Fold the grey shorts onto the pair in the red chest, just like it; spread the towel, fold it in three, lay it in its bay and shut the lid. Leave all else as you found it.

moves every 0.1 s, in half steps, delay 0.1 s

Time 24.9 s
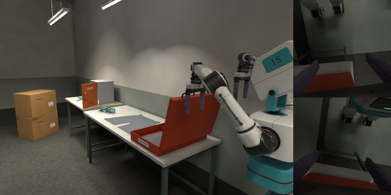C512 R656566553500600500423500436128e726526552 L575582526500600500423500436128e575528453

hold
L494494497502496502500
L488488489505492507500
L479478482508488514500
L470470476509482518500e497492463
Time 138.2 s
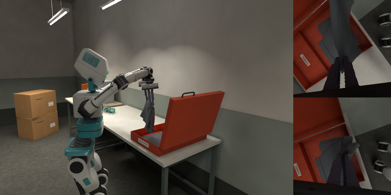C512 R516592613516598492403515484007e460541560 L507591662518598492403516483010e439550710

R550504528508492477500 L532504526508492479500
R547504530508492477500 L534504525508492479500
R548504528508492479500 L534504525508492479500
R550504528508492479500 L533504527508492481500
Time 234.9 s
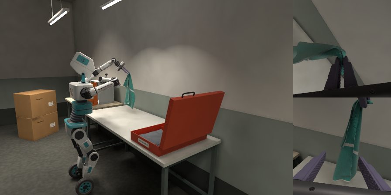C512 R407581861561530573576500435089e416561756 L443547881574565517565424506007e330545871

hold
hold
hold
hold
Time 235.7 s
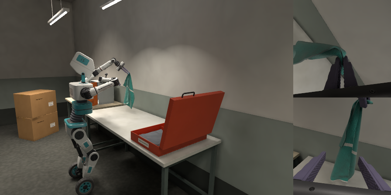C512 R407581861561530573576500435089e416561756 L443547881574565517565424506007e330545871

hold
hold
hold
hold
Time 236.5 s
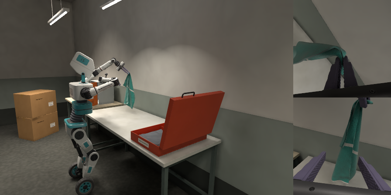C512 R407581861561530573576500435089e416561756 L443547881574565517565424506007e330545871

hold
hold
hold
hold
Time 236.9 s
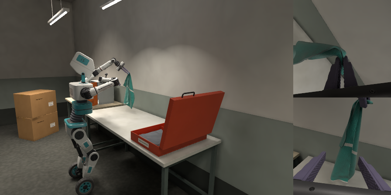C512 R407581861561530573576500435089e416561756 L443547881574565517565424506007e330545871

hold
hold
hold
hold
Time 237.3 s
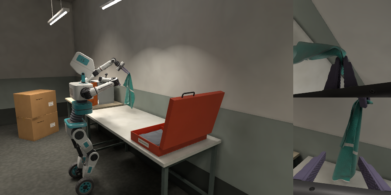C512 R407581861561530573576500435089e416561756 L443547881574565517565424506007e330545871

hold
hold
hold
hold
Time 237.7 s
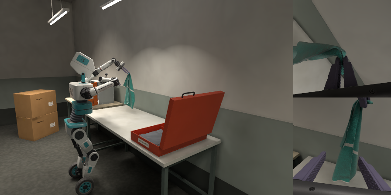C512 R407581861561530573576500435089e416561756 L443547881574565517565424506007e330545871

hold
hold
hold
hold
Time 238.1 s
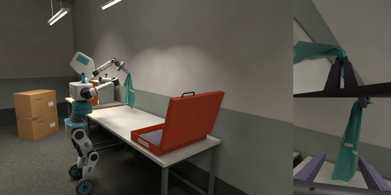C512 R407581861561530573576500435089e416561756 L443547881574565517565424506007e330545871

hold
hold
hold
hold
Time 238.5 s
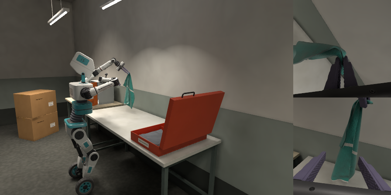C512 R407581861561530573576500435089e416561756 L443547881574565517565424506007e330545871

hold
hold
hold
hold
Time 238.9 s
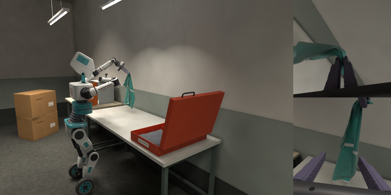C512 R407581861561530573576500435089e416561756 L443547881574565517565424506007e330545871

hold
hold
hold
hold
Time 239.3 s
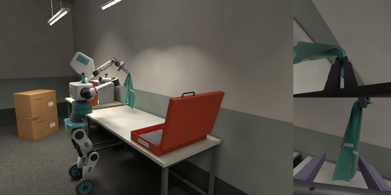C512 R407581861561530573576500435089e416561756 L443547881574565517565424506007e330545871

hold
hold
hold
hold
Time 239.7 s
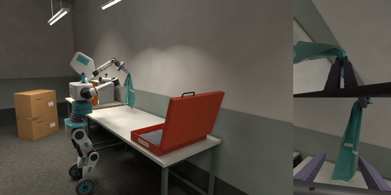C512 R407581861561530573576500435089e416561756 L443547881574565517565424506007e330545871

hold
hold
hold
hold
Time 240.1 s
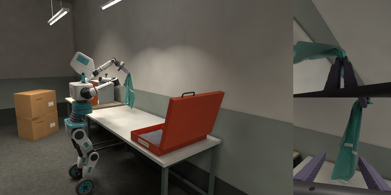C512 R407581861561530573576500435089e416561756 L443547881574565517565424506007e330545871

hold
hold
hold
hold
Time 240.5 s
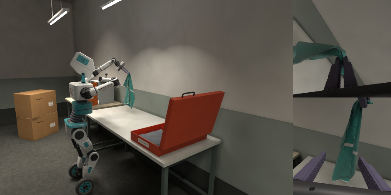C512 R407581861561530573576500435089e416561756 L443547881574565517565424506007e330545871

hold
hold
hold
hold
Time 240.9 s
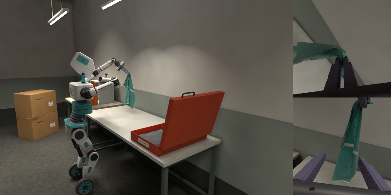C512 R407581861561530573576500435089e416561756 L443547881574565517565424506007e330545871

hold
hold
hold
hold
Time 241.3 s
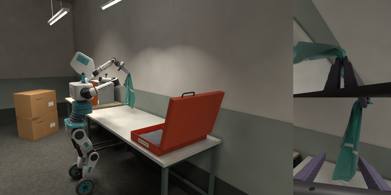C512 R407581861561530573576500435089e416561756 L443547881574565517565424506007e330545871

hold
hold
hold
hold
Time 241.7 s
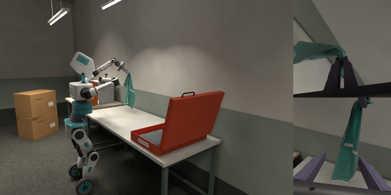C512 R407581861561530573576500435089e416561756 L443547881574565517565424506007e330545871

hold
hold
hold
hold
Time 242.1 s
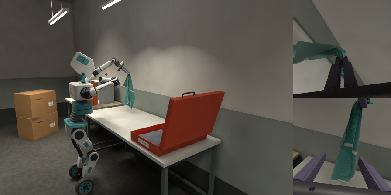C512 R407581861561530573576500435089e416561756 L443547881574565517565424506007e330545871

hold
hold
hold
hold
hold
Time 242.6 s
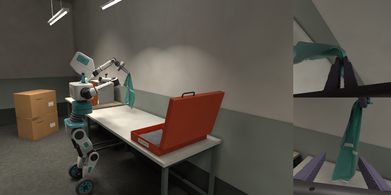C512 R407581861561530573576500435089e416561756 L443547881574565517565424506007e330545871

hold
hold
hold
hold
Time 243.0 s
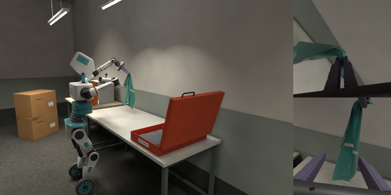C512 R407581861561530573576500435089e416561756 L443547881574565517565424506007e330545871

hold
R505500507500500500496
R511500514500500500488
R519500520
R522500525500500500480
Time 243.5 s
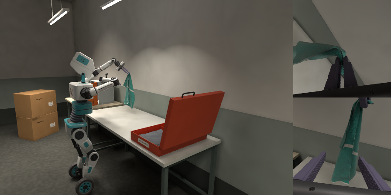C512 R409580863561530573576500435083e416562757 L443547881574565517565424506007e330545871

R526500525
R524500525500500500492
R524500525
R524500525500500500491
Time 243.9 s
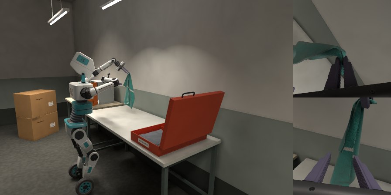C512 R414581869562531572576500435061e415564759 L443547881574565517565424506007e330545871

R524500525
R522502525500500500497
R520502524
R522502525
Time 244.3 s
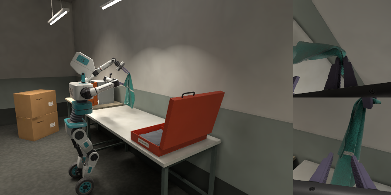C512 R419581875562531572576500435049e415565761 L443547881574565517565424506007e330545871

R522504525e497502507
R520506524e496502509
R520508522e496504509
R520512522e496508511
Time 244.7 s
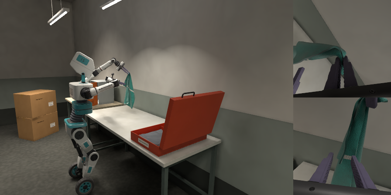C512 R424582880562531572576500435049e414566763 L443547881574565517565424506007e330545871

R520512524
R518512522
R515510517
R510508512
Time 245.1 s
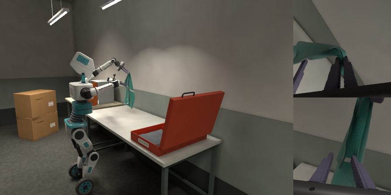C512 R428585885562531572576500435049e413569766 L443547881574565517565424506007e330545871

R503504507
hold
hold
R500500500500500500460
R502500500500500500460
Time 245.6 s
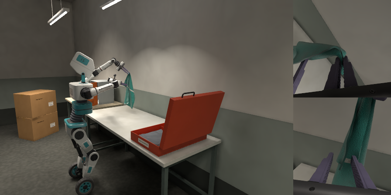C512 R429585886562531572576500435049e413569767 L443547881574565517565424506007e330545871

R500500500500500500460
hold
R500500498500500500464
hold
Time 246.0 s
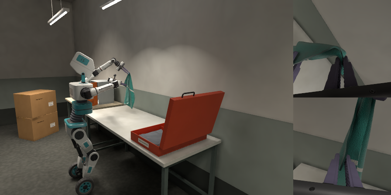C512 R429585886562531572576500435008e413569767 L443547881574565517565424506007e330545871

R500500500
hold
hold
hold
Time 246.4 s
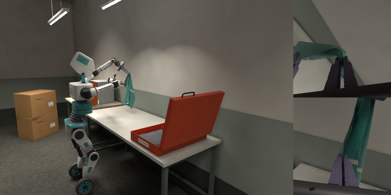C512 R429585886562531572576500435003e413569767 L443547881574565517565424506007e330545871

hold
hold
hold
hold
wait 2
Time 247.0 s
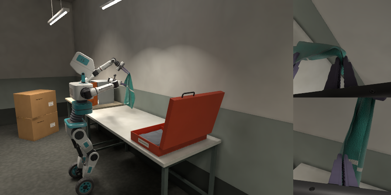C512 R429585886562531572576500435003e413569767 L443547881574565517565424506007e330545871

hold
L500500500500500500540
L500500500500500500540
L500500500500500500540
L500500500500500500540
L500500500500500500540
L500500500500500500527
hold
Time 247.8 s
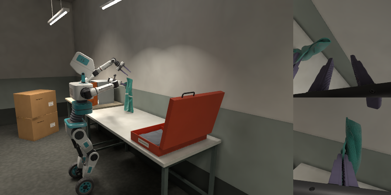C512 R429586886562531572576500435003e413569767 L443547881574565517565424506047e330545871

hold
hold
hold
hold
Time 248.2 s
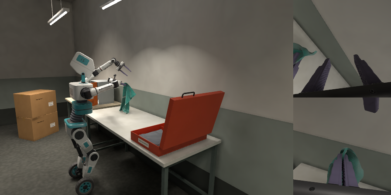C512 R429585886562531572576500435003e413569767 L443547881574565517565424506064e330545871

hold
hold
hold
L498498502500500500503
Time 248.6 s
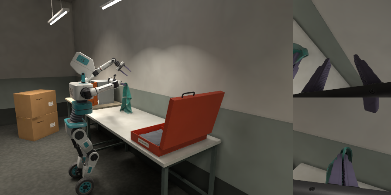C512 R429585886562531572576500435003e413569767 L443547881574565517565424506064e330545871

R503498496 L489490506
R505498493 L476482510500500500510
R508496489 L463474513
R511496488 L456470518500500500507
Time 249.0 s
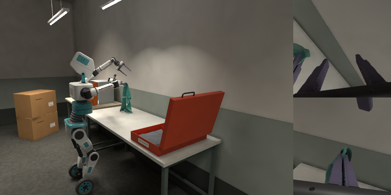C512 R430585885562531572576500435003e413569765 L439544882574565517565424506074e327544873

R511494488 L453472519
R511492488 L454476518500500500507
R511492486 L454482516
R511490484 L457488514500502500504
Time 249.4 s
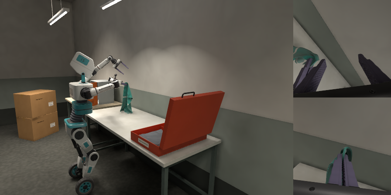C512 R432584882562531572576500435003e415569762 L429538886575564517564424506088e319542878

R511490486500494500500 L461494511507506497500
R511488486498490502500 L462500509515512495503
R509486485495488503500 L462504509521516496500
R507482485495486503500 L462508509522518494504
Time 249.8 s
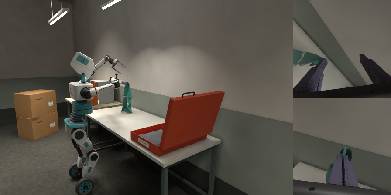C512 R435581879558532575579500439003e418568756 L420537889578561517562422495095e309545886

R507482483496486501500 L464512507522518494500
R507480483498486502500 L464516507522518494503
R510476482497486504500 L464518505522520494500
R508474481495486503500 L464520505524520494503
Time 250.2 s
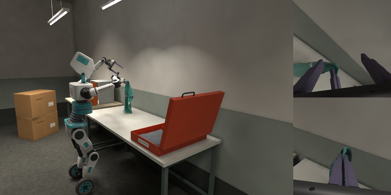C512 R436577875549536580585500448003e420566748 L411540890583553516556422473102e297552894

R508472481496486501500 L465522503524518494500
R508474481496486501500 L465524501522518494504
R506474481495486503500 L467526502522518494500
R506472481495486503500 L467524502522518494503
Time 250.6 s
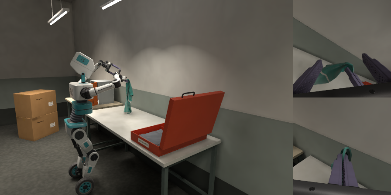C512 R438571871540539583590499457003e421564742 L404545891588546513547426452109e286561899

R506474481496486501500e500488478 L469524500522520494500
R503476482498486502500 L472524497522520494503
R503478484497486504500 L473524495522518494500
R505480483495486503500 L474522495524518494500
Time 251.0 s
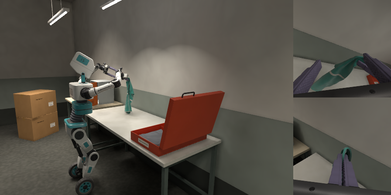C512 R439566867530542585594500467003e422563738 L397550891591540508534434433115e276569901

R503482484494486501500 L474522495524518494500
R503482484494488499500 L475522493522518494500
R503480486496488499500 L475522493522520492500
R503482484496488501500 L477522493522520492500
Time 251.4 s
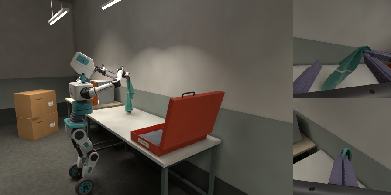C512 R440561863521546586597499476003e422563737 L391555889594534502521446418115e266576901

R503484484496486501500 L477522492522518494500
R503484484494486501500 L477524492524518494500
R501484486494488501500 L477524492524518494500
R498482487496488501500 L479524492522518494500
